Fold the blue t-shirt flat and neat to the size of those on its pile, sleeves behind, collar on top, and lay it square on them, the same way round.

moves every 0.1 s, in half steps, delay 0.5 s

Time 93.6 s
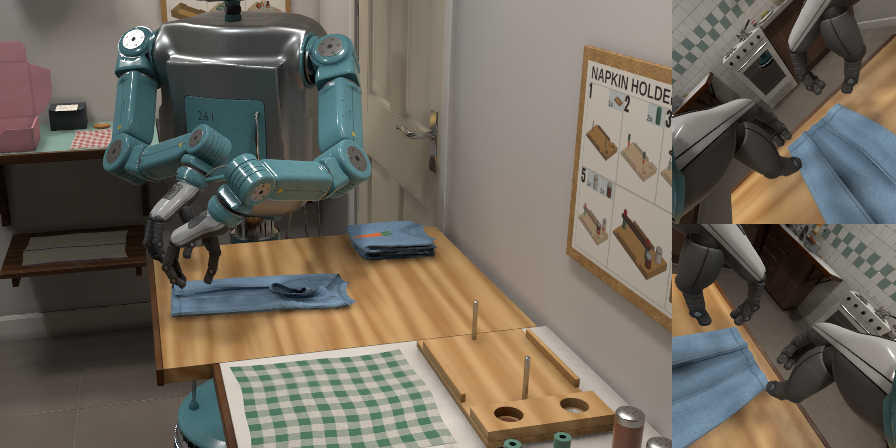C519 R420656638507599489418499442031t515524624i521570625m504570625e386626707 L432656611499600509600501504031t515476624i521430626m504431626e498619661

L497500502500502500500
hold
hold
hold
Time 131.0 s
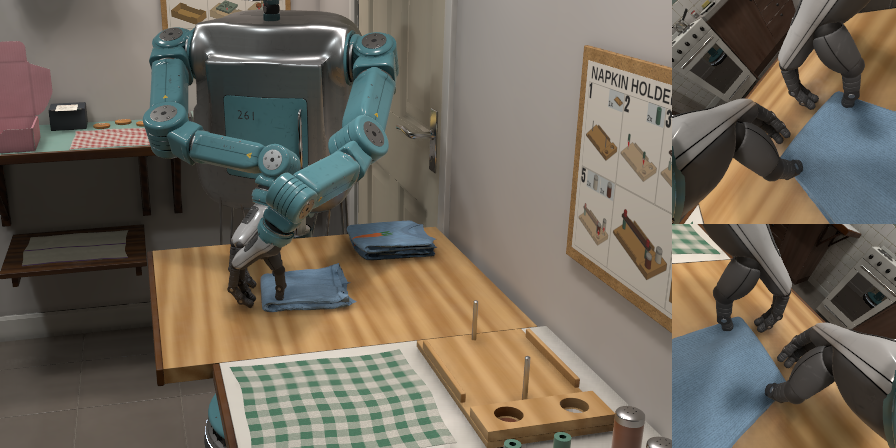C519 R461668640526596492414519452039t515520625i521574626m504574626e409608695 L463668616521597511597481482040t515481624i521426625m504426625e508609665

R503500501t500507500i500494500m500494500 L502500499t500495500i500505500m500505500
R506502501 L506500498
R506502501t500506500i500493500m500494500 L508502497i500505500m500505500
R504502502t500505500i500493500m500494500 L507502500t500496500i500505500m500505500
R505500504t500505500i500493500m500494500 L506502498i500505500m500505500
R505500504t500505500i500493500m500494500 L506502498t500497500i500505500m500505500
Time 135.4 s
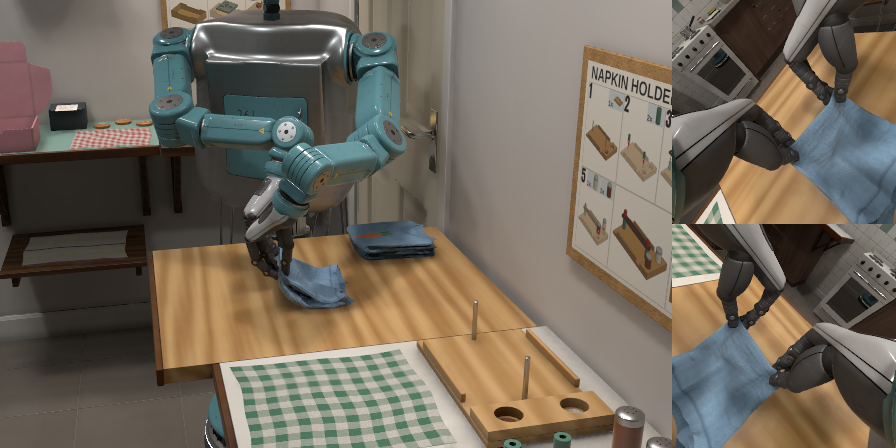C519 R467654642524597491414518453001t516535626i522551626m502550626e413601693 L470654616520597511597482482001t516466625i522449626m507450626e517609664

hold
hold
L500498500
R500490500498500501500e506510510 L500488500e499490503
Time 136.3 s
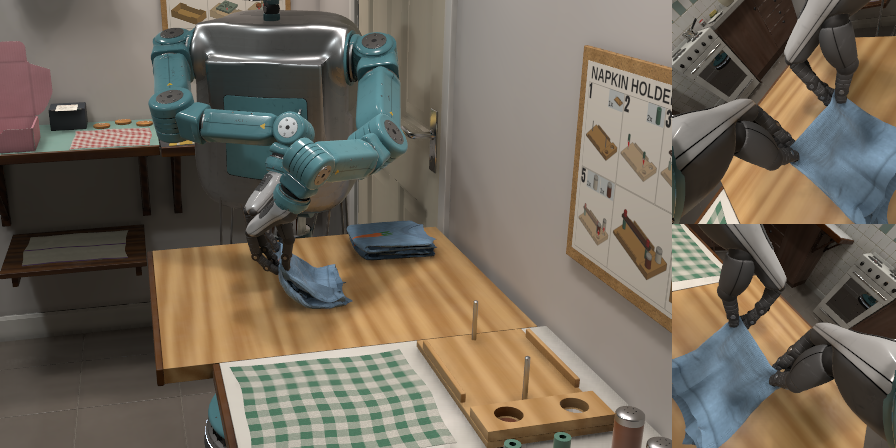C519 R467652642524597491414517453001t516535626i522551626m502550626e414600693 L470652616519597511597483482001t516466625i522449626m507450626e517608664

R500460500e522482526 L499458498e485446507
R498462501e526484529 L500460500e485446507
R498468501e528486532 L500468500e484446508
R500484500e529496531 L500482500e483460506
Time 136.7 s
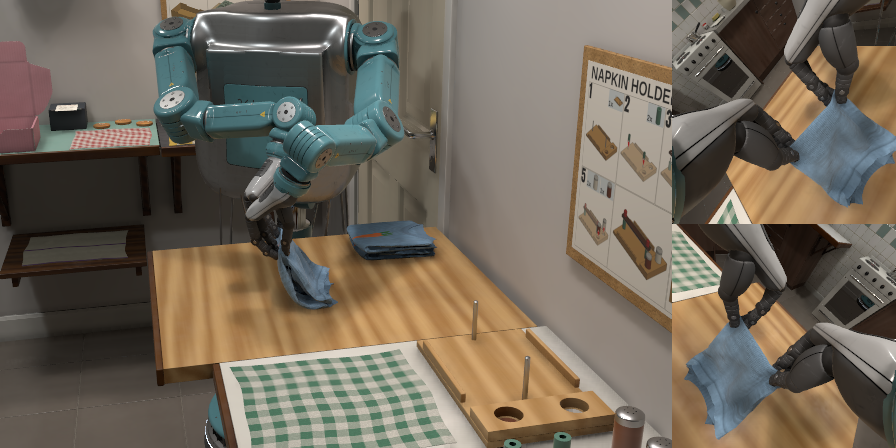C519 R467642642524597491414517452001t516535626i522551626m502550626e418599699 L470642616519598511597483483001t516466625i522449626m507450626e515597666

R500498500e520506520 L499496498e489482502
Re508510509 Le497498499
hold
hold
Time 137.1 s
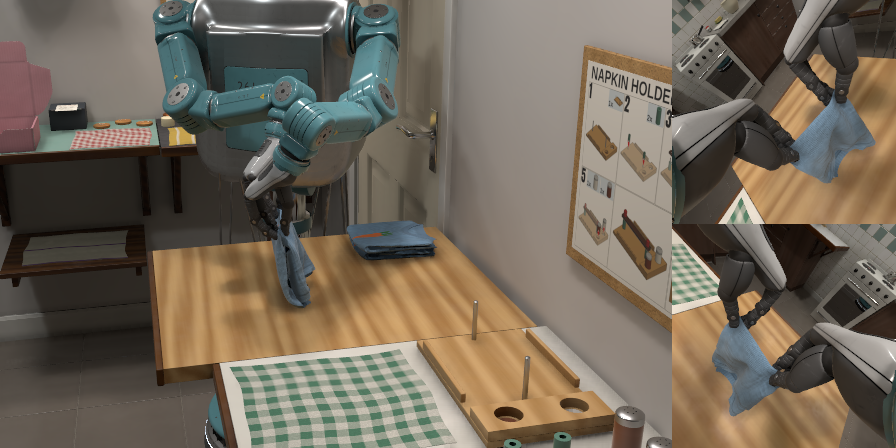C519 R467633642524597491414517452001t516535626i522551626m502550626e423595705 L470633616519598511597483482001t516466625i522449626m507450626e511586667

hold
hold
hold
hold
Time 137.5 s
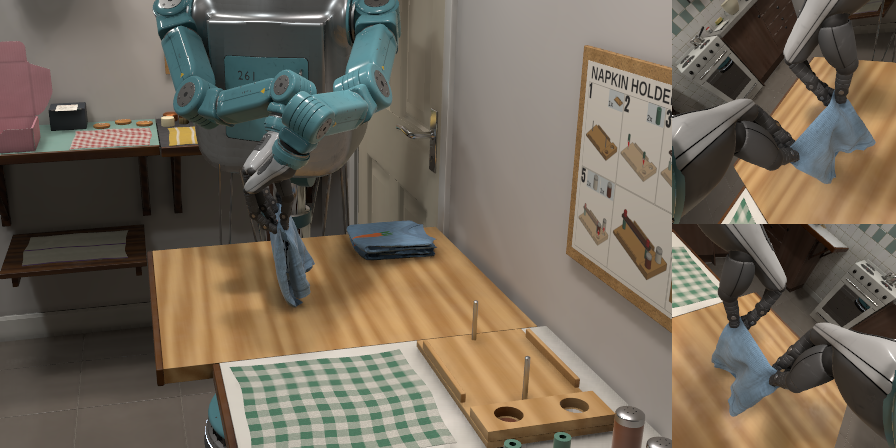C519 R467633642524597491414517453001t516535626i522551626m502550626e425596707 L470633616519598511597483482001t516466625i522449626m507450626e510584668

hold
hold
hold
hold
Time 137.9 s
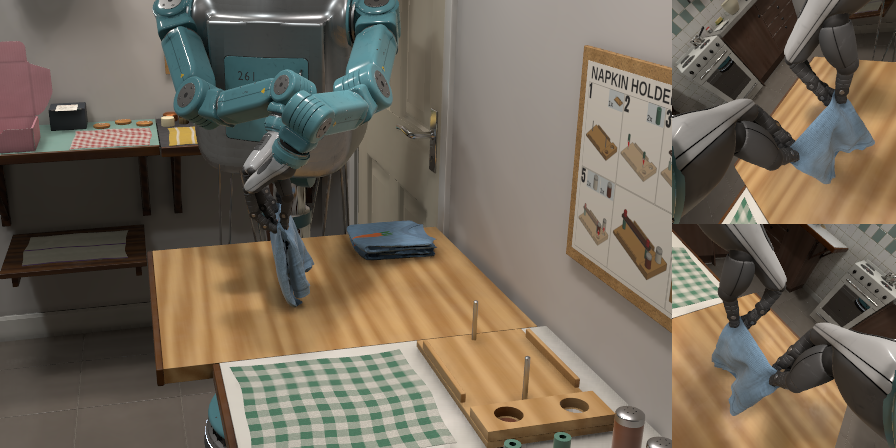C519 R467632642524597491414517453001t516535626i522551626m502550626e425596707 L470632616519598511597483482001t516466625i522449626m507450626e510584668

hold
hold
hold
hold
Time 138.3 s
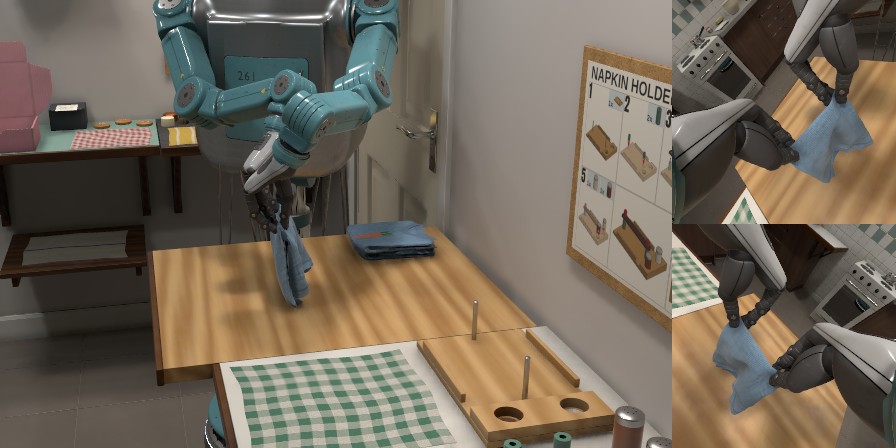C519 R467632642524597490414517453001t516535626i522551626m502550626e425596707 L470632616519598511597483482001t516466625i522449626m507450626e510584668

hold
hold
hold
hold
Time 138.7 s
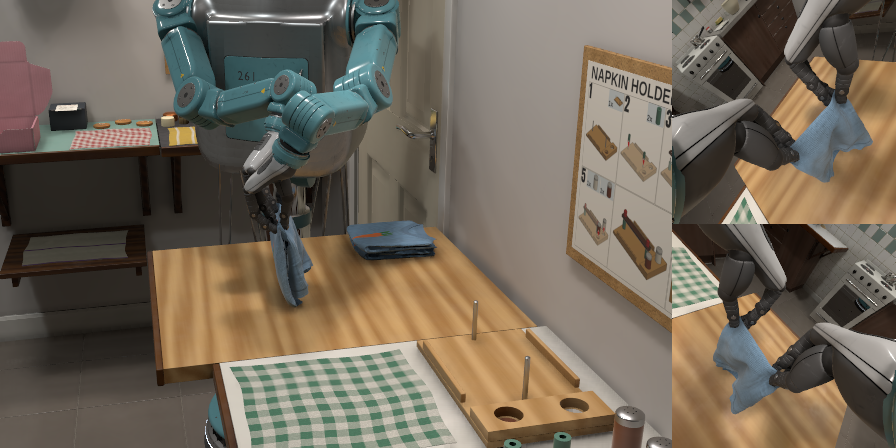C519 R467632642524597491414517453001t516535626i522551626m502550626e425596707 L470632616519598511597483482001t516466625i522449626m507450626e510584668

R499492503501500502500 L501492502500498500500
R498486504501498502500e492492491 L501486502500496500500
R498482504499496503500e488490489 L501482502501496502500
R495482503e486490490 L501482502501496502500
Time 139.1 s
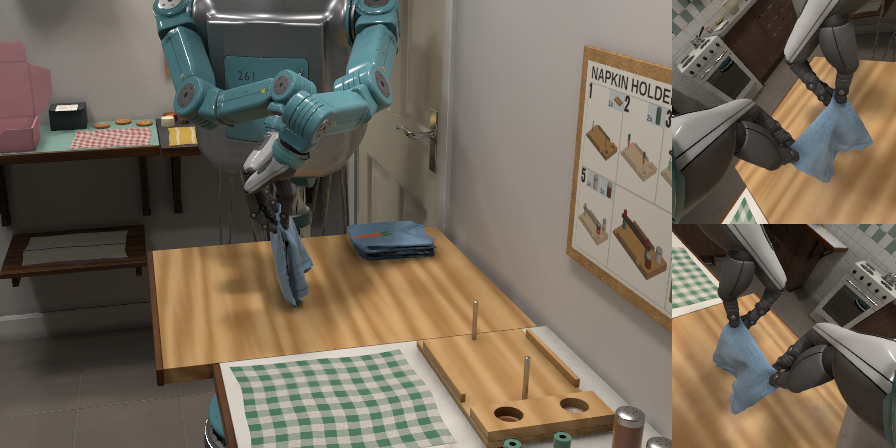C519 R467632642524597491414517453001t516535626i522551626m502550626e425596707 L470632616519598511597483482001t516466625i522449626m507450626e510584668

R495480503501496502500e486490490 L501480502499494503500
R493478504500496504500e485488488 L499478503499492503500
R493478504500494504500e484488489 L499478503499492503500e517504501
R491480504499494503500e482490490 L499478503500492504500e519502500
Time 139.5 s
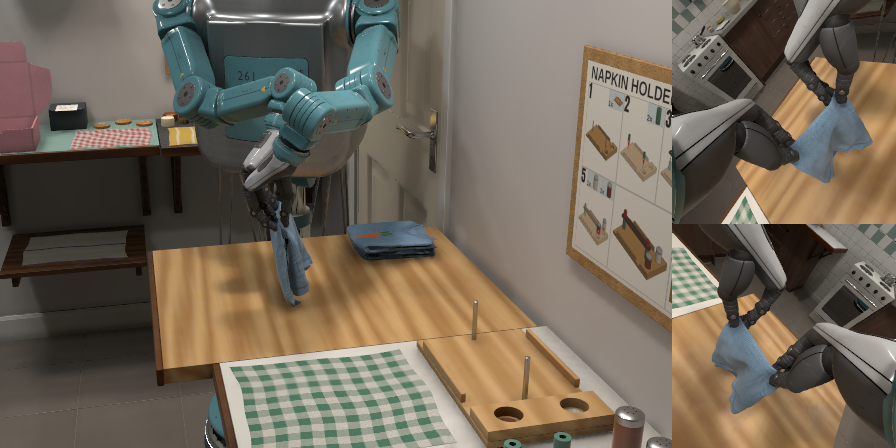C519 R467631642523597491414516452001t516535626i522551626m502550626e424595706 L470631616519598511597483484001t516466625i522449626m507450626e511585668

R488482503501492502500e479492490 L499482506500490504500e517506501
R488484503499490503500e477492491 L499484506499488503500
R488484503500490504500e475490490 L498486504499488503500
R486488504500490504500e475492490 L498486504500486504500
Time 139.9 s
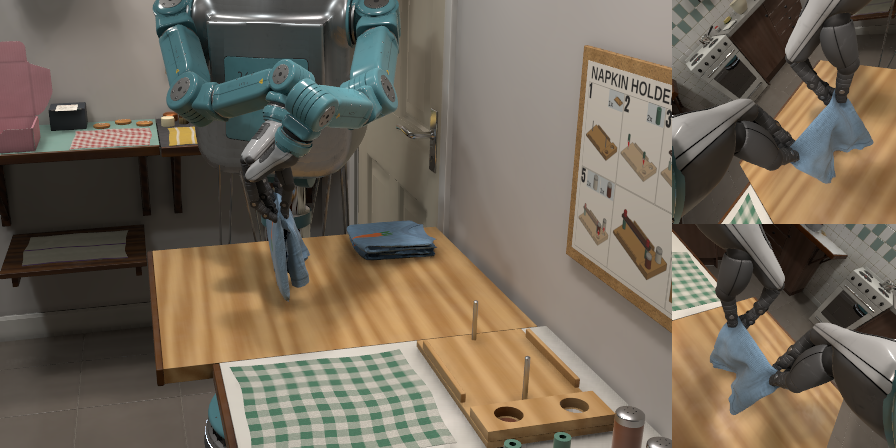C519 R466626643521597491415514449001t516535626i522551626m502550626e421593704 L470626617516598512598485489001t516466625i522449626m507450626e514586668

R481488503500488504500e469492492 L496488505500484504500
R478488502500484504500e462492493 L494490506499482503500
R475488502499482503500e456486490 L493490507499480503500
R472490501499480503500e449484490 L493490507499476503500
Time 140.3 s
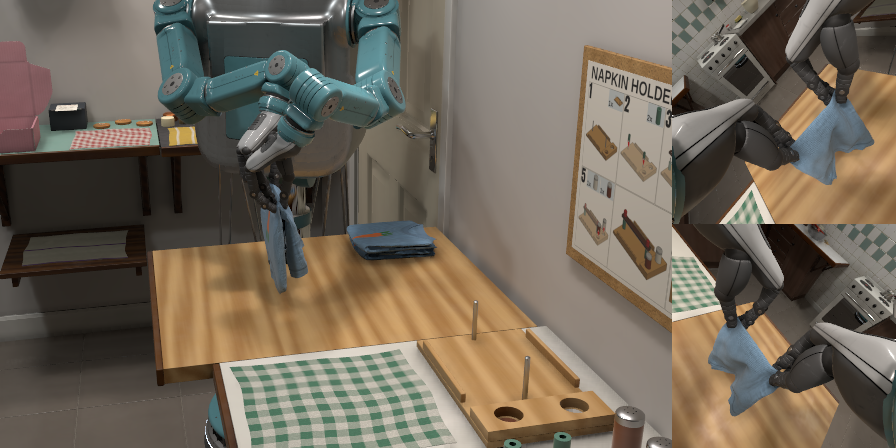C519 R463623643520598492418512444001t516535626i522551626m502550626e416591702 L470622618513598512599487496001t516466625i522449626m507449626e518588669

R469490501500478504500e443478489 L491490508498474504500
R467492500500476504500e441474490 L489492509498474504500
R465490497498474504500e439472494 L488490510498472504500
R463490498498474504500e437470498 L488490510498470504500
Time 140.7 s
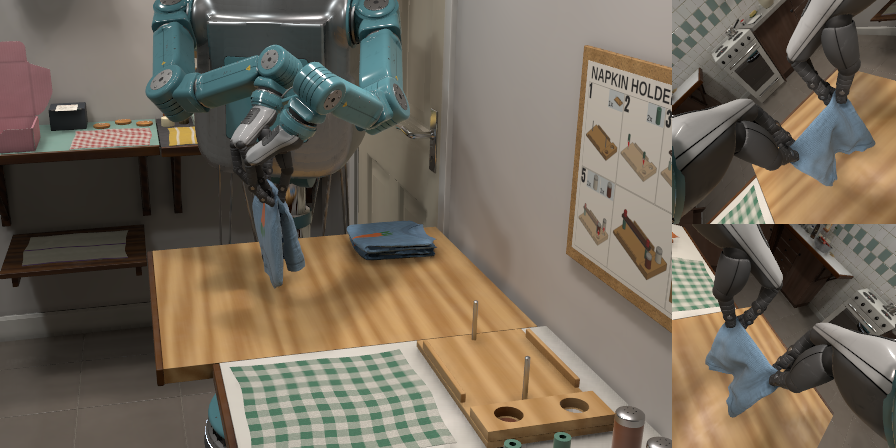C519 R459620644517598494424510436001t516535626i522551626m502550626e409589700 L468620619509599514599490507001t516465625i522449626m507449626e520592671

R460492497498472504500e438472500 L487494513498468504500
R459494495499472503500e438478504 L484494513498468504500
R459496495499472503500 L483494514498468504500
R461496494498472504500 L481496515498468504500
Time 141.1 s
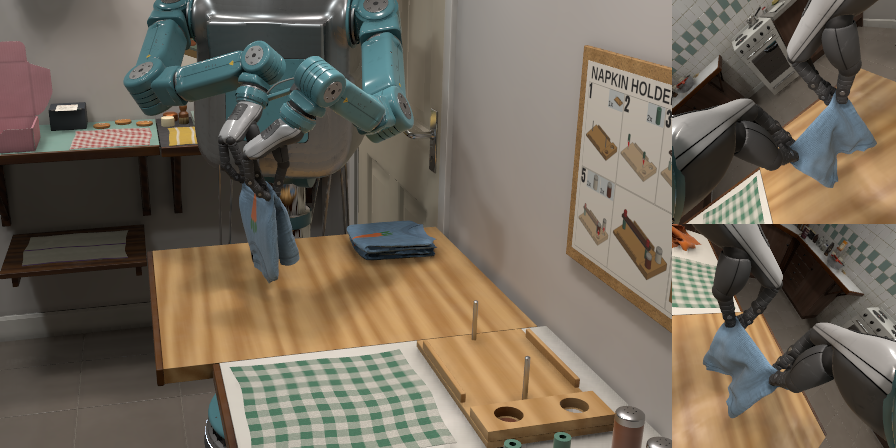C519 R453618644515599496435507424001t516535626i522551626m502550625e397584698 L466618621504599513596493525001t516465625i522449626m508449626e522597674

R461496494498470504500 L482498516498468501500t505463482
R461496494497470502500 L482498516498470501500
R462498493497472502500e453506523 L480498517497470502500
R462500493497474502500 L478498517497470502500
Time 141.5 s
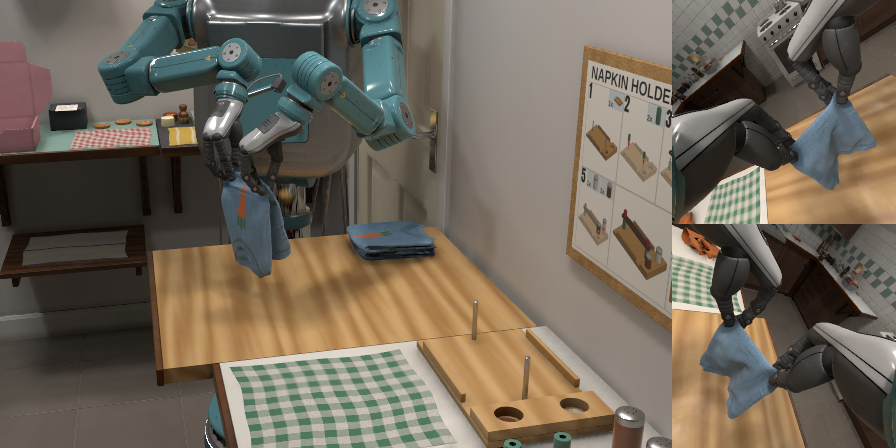C519 R445617643513599497451504413001t517535626i522551626m502550625e384579699 L463616624499599512588496546001t515465625i522449626m508449627e522603677

R462500493497474502500 L479500519497470502500e493512512
R462498493497472502500 L479500519497472502500e502506506
R464498492496472500500 L478500517497472502500e496506505
R464498492496474500500 L476498518498472501500e492502503
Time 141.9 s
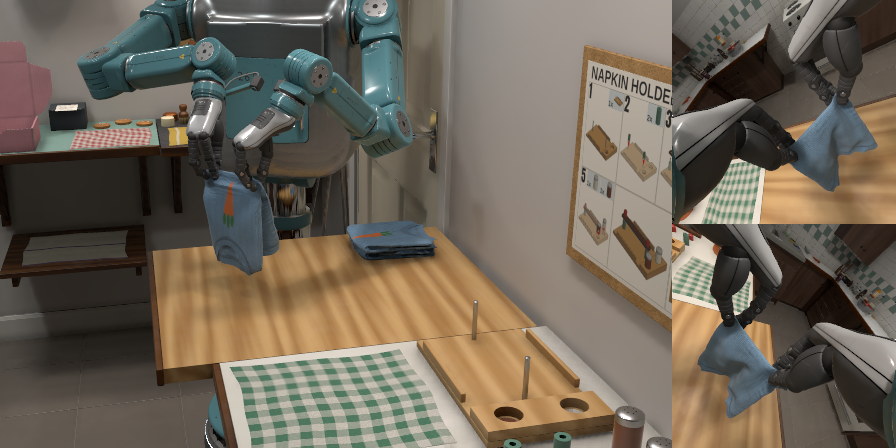C519 R437616642512599498471502404000t517535626i522551626m502550625e373579703 L458616627495599510576498565001t514465625i522449626m508448627e521607681

R464500492497474499500 L474500519498472501500e493498497
R464498492497474499500 L474500519497472502500e494494494
R466498491496474500500 L474500519497472499500e492492491
R466498491496474500500 L474500519497474499500e486488490
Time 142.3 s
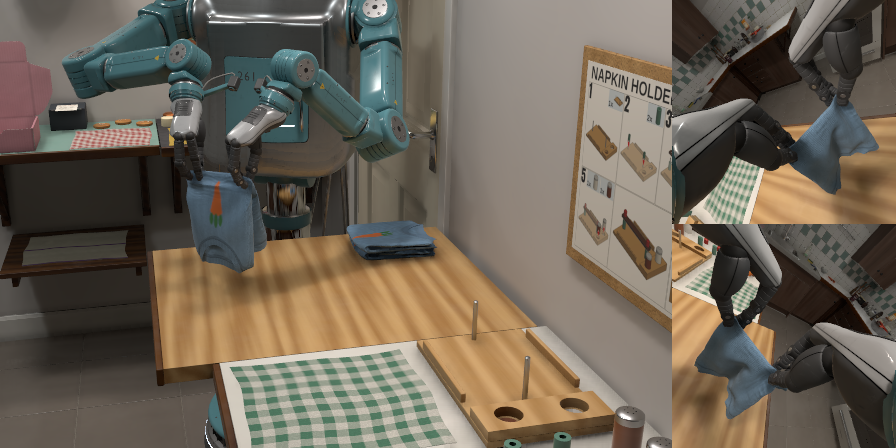C519 R429616641511599498490499400000t518535626i522551626m502549625e364578708 L453616631491599505561501580001t514465625i522449626m508448627e520609683

R466500491496474500500 L473498517498474501500e484486489
R467500490497476499500 L473500517498474501500e481484489
R469500492497476499500 L473500517497476499500m497516491e478482488
R470498491497476499500 L473500517497476499500e475482487
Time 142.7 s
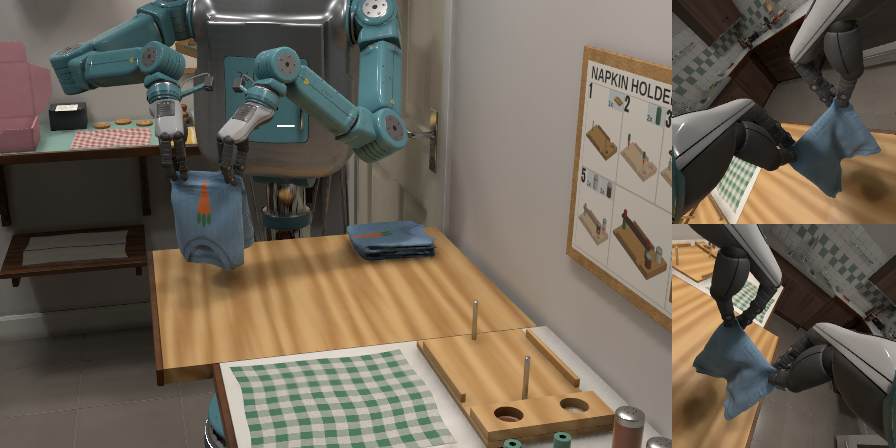C519 R422616640511599498509497400000t518535626i522551626m502549625e357577713 L448616635489599502543503590001t513465625i522450626m508448627e518608682

R470498491497478499500 L472500516497478499500t507463482e475480487
R471500492497480499500 L474500515498478501500e474478488
R474500493497480499500 L474500515498480501500e472478490
R477500494497480499500 L476500515497480499500e466484496
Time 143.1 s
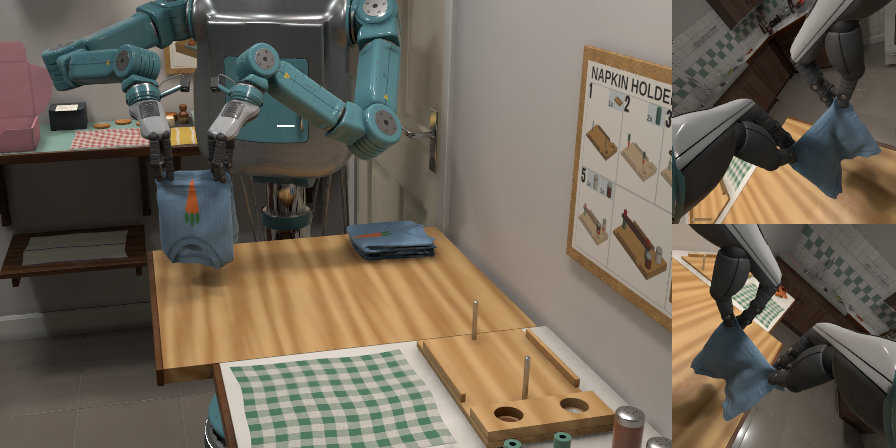C519 R416616639512599498527495404000t518535626i522552626m502549625e353576716 L442615638489599498524505597001t513465625i522450626m508447627e514605680

R477500494498482501500 L475500513497482499500
R478500495498484501500 L477500512500482500500
R481500496497484499500 L479500511500484500500
R484500494497486499500 L482500509499486498500
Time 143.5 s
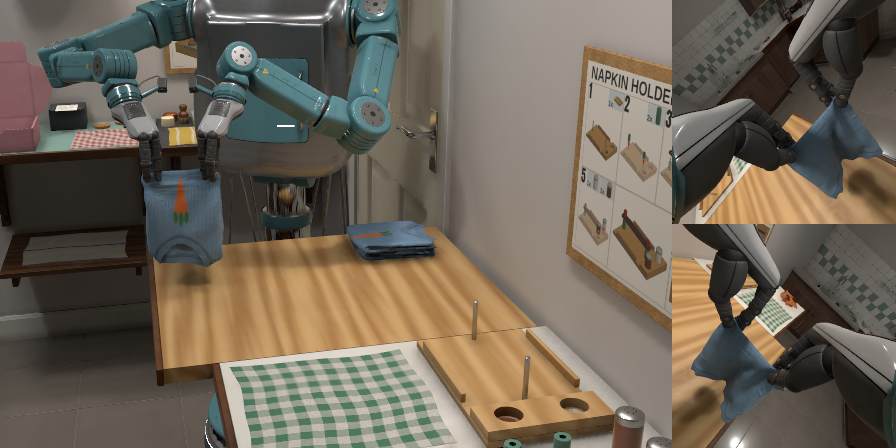C519 R410616638512599498542493410000t519535626i522552626m502548625e351576718 L436615641490599494508507599001t512465625i522450626m506447627e508600677

R490498495499492498500 L490500506
hold
hold
hold
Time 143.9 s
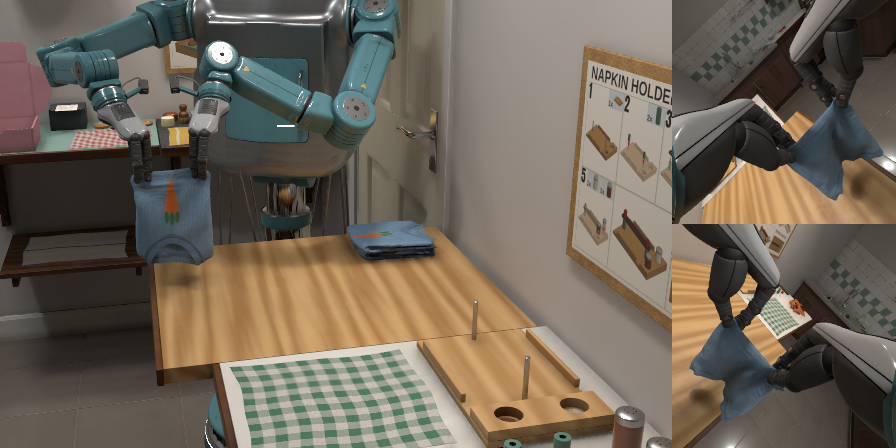C519 R406616637513599499554492416000t519535626i522552626m502548625e350576719 L431615644491599492494508600001t511465624i522450625m506447627e500599679

L500500500
hold
hold
hold
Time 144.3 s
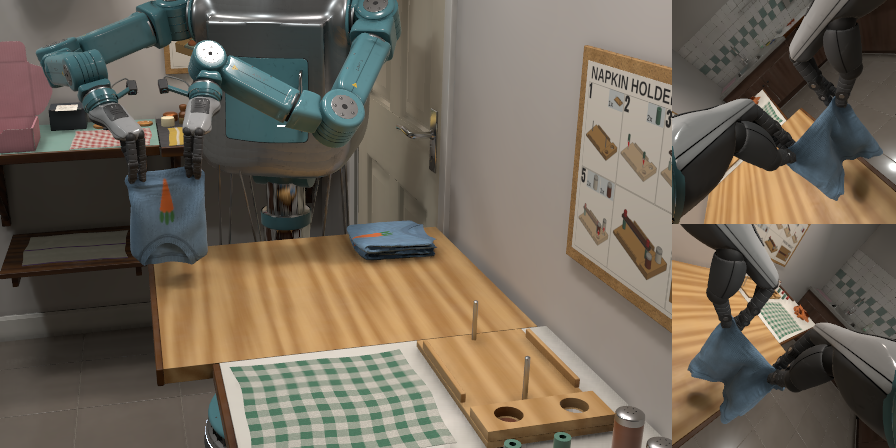C519 R404615636514599499558491419000t519535626i522552626m502548624e350576719 L429615645492599491490508599001t511465624i522450625m506447627e498599679

hold
hold
hold
hold
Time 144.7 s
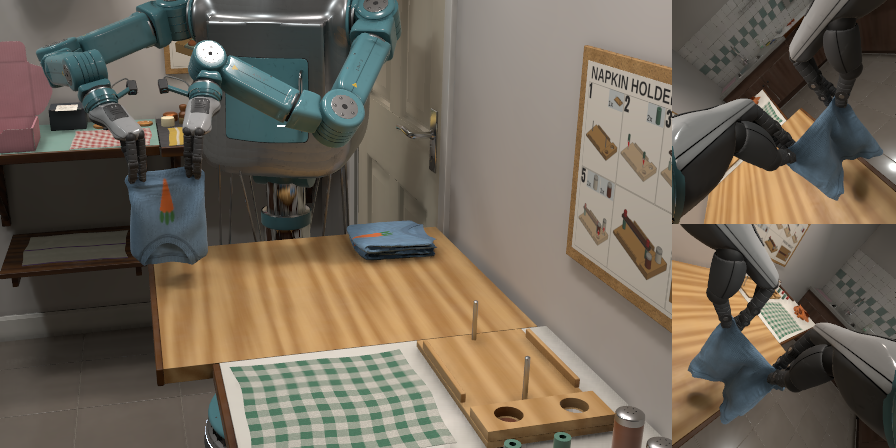C519 R404615636514599499558491419000t519535626i522552626m502548624e350576719 L429615645492599491490508599001t511465624i522450625m506447627e497599679

hold
hold
hold
hold
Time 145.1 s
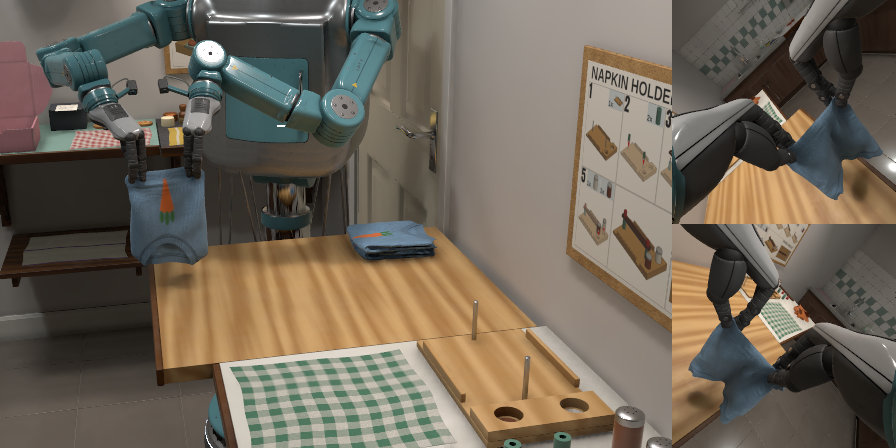C519 R404615636514599499558491419000t519535626i522552626m502548624e350576719 L429615645492599491490508599001t511465624i522450625m506447627e497599679

hold
B500499504
B499498510
B498496518
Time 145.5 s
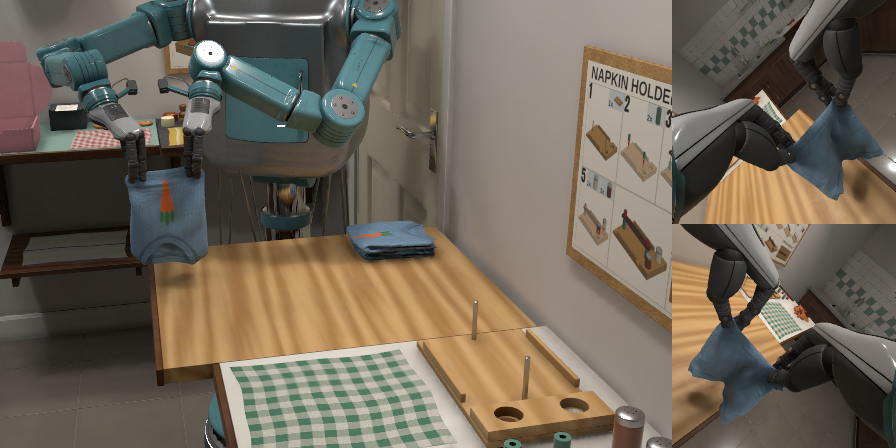C519 R404615636514599499558491419000t519535626i522552626m502548624e350576719 L429615645492599491490508599001t511465624i522450625m506447627e497599679

B498494525
B498492532
B497491538
B497489544
B496488550
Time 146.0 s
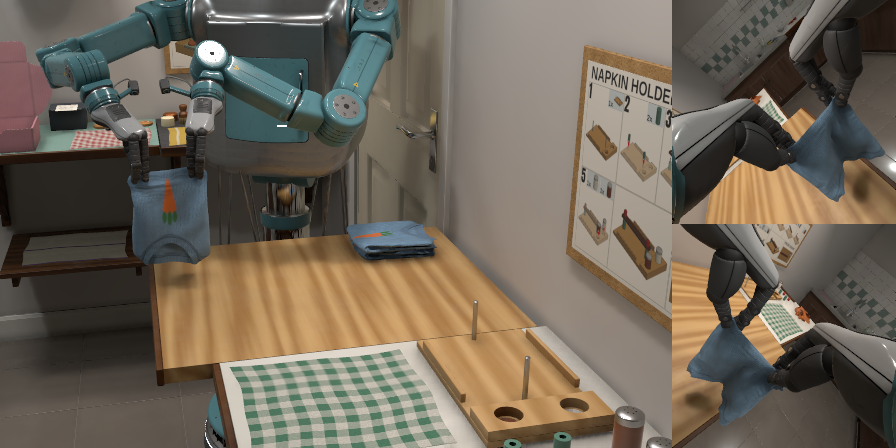C519 R407615635514599499561491421000t519535626i522552626m502548624e351576716 L432615644492599491487508599001t511464624i522450625m506447627e499599681

B496486556
B496485561
B496484566
B495483570
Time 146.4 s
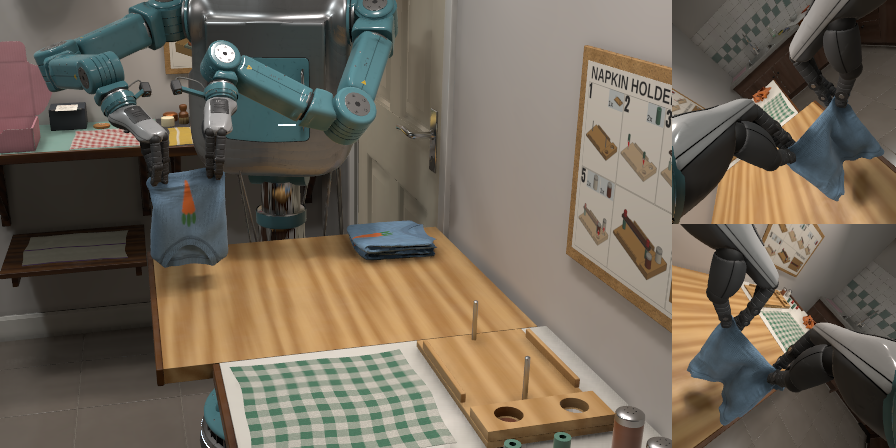C519 R419615631514599501569491428000t519535626i522552626m503548624e354576705 L442615643493599490476508597001t511464624i522450625m506447627e505599687

B495482574
B495482576
B495481578
B495480580
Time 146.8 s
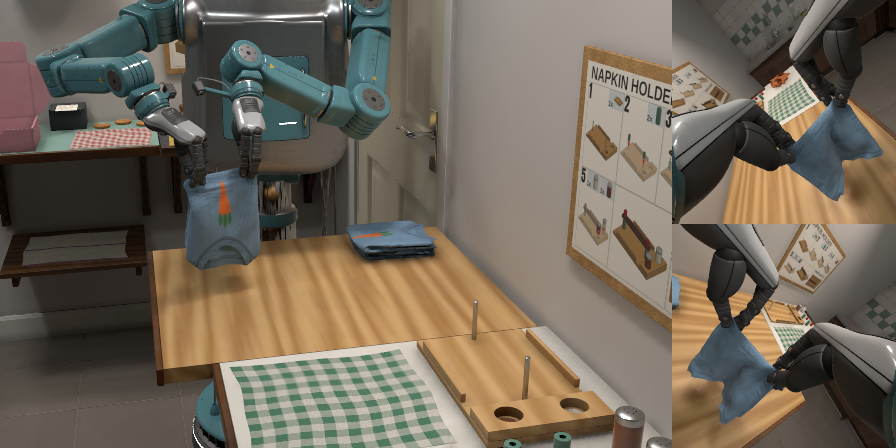C519 R439615628513599503581491443000t520535626i522552626m503547624e360576689 L459615644495599489458508590001t511464624i522450625m506447627e513599699

B494480582
B494480582
B495480582
B495480581
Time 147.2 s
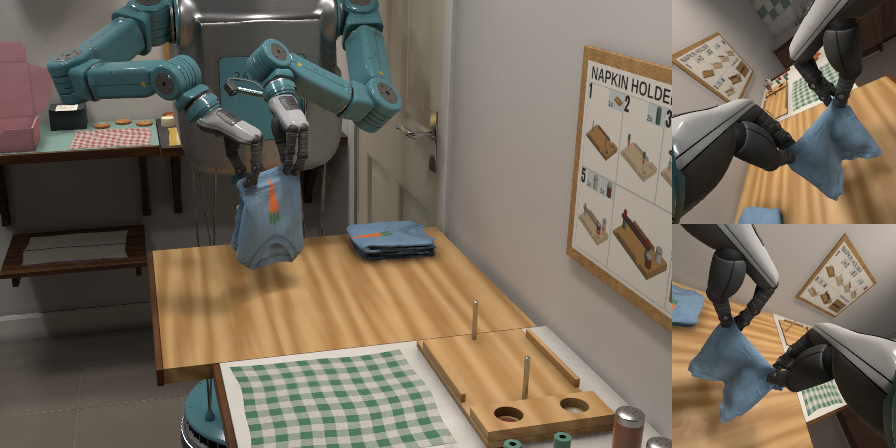C519 R464615630512599506593491463000t520535626i522552626m503547624e373576670 L480615650498599488438508578000t510464624i522451625m506447627e519599716

B495481580
B495482578
B495482575
B495482571
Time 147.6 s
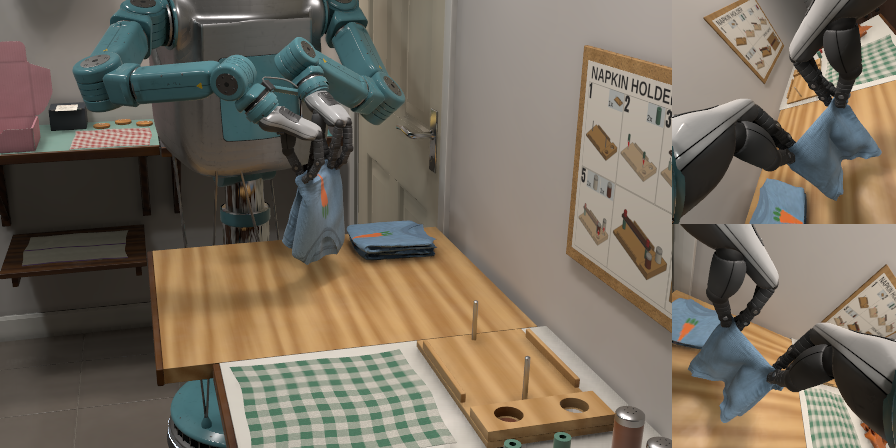C519 R489615638510599509599491488000t520535626i522552626m503546624e392576654 L500615662501599488420508560000t510464624i522451625m506447627e521599735

B495483567
B496485563
B496486558
B496487553
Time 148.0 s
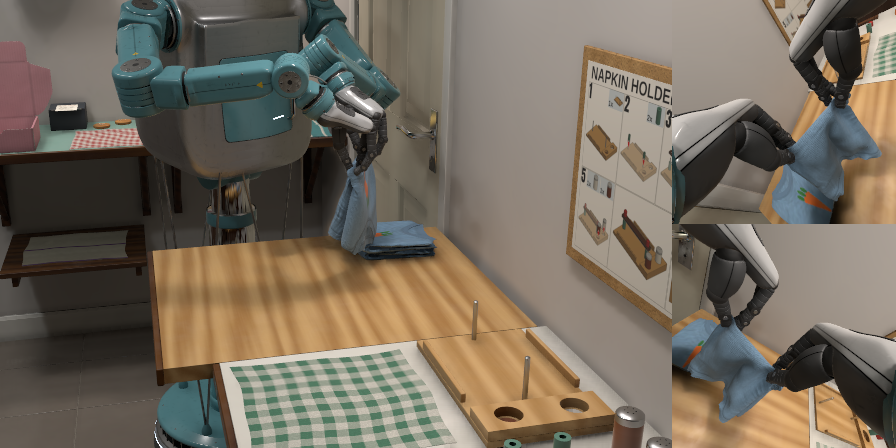C519 R512615651508599511599491512000t521535625i522552626m503546623e413576644 L516615677504599488408508539000t510464624i522451625m506447627e519599754

B497489547
B497491541
B497492534
B498493528
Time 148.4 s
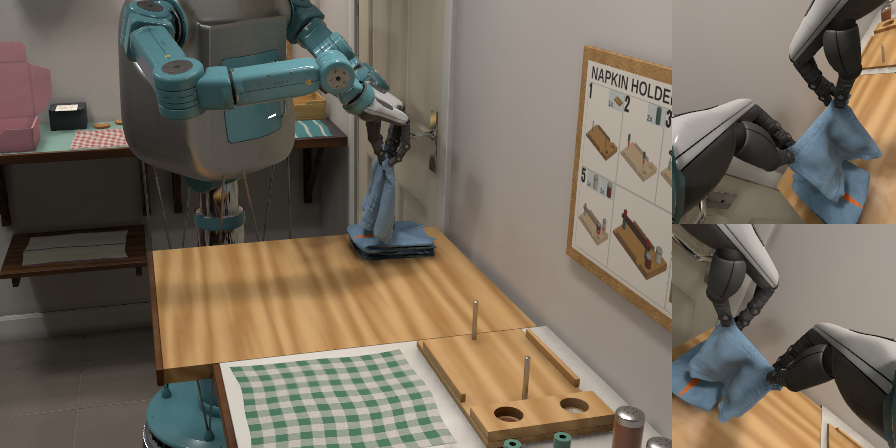C519 R526615666505599513595491531000t521536625i522552626m503546623e431576639 L525615692506599489402508520000t509464624i522451625m506447627e513599768

B499495521
B499497514
hold
hold
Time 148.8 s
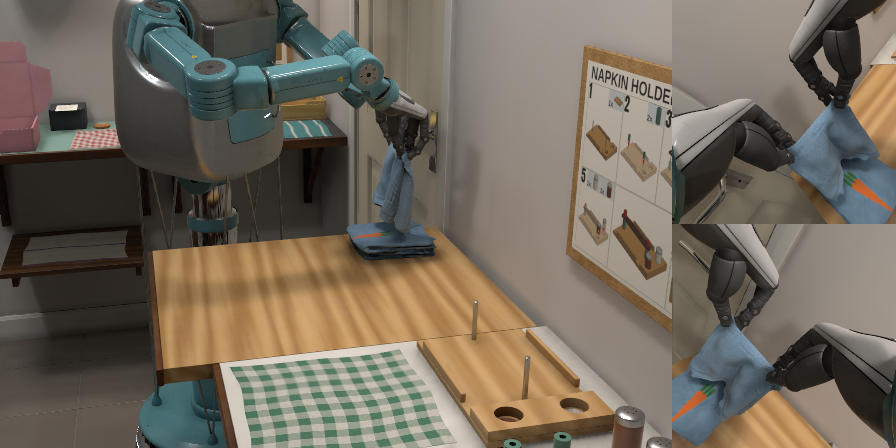C519 R535615677504599513590491543000t522536625i522552626m503545623e444576638 L530616703508599490401508507000t509464624i522451625m506447627e508599776

hold
hold
hold
R500500500 L500500500
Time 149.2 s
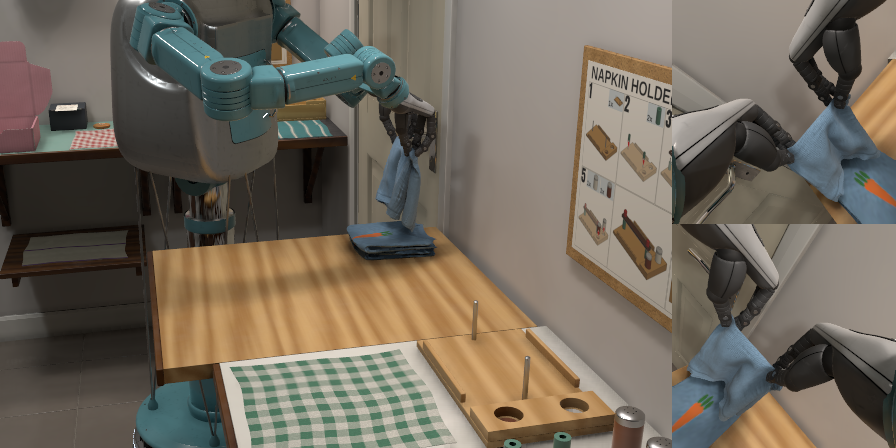C519 R537615681503599513588491547000t522536625i522552626m503545623e448576638 L532616707508599491400508503000t509464624i522451625m506447627e506599779

hold
hold
hold
hold
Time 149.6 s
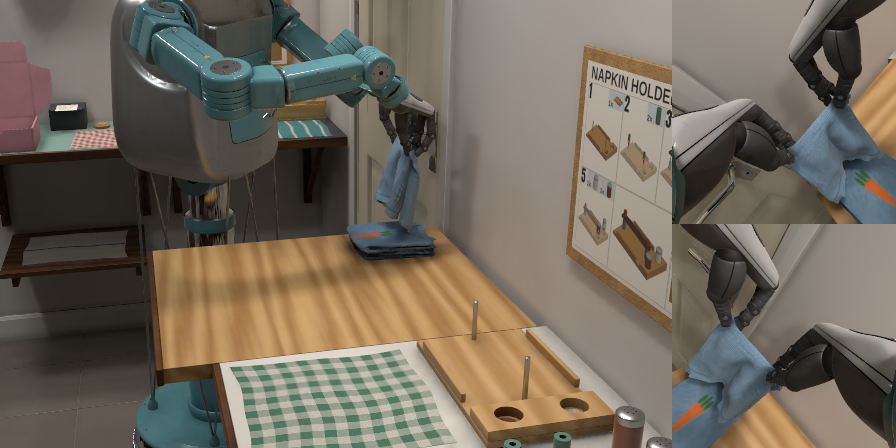C519 R537615681503599513588491547000t522536625i522552626m503545623e448576638 L532616707508599491400508503000t509464624i522451625m506447627e506599779

hold
hold
hold
hold
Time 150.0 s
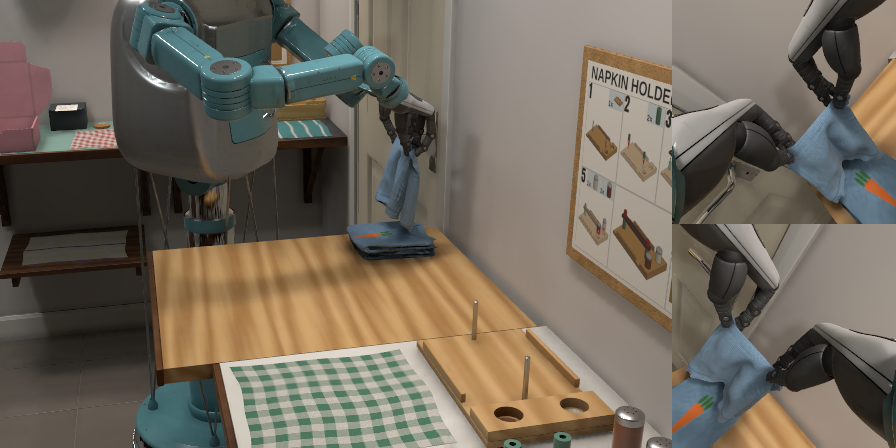C519 R537615681503599513588491547000t522536625i522552626m503545623e448576638 L532616707508599491400508503000t509464624i522452625m506447627e506599779

hold
hold
hold
hold
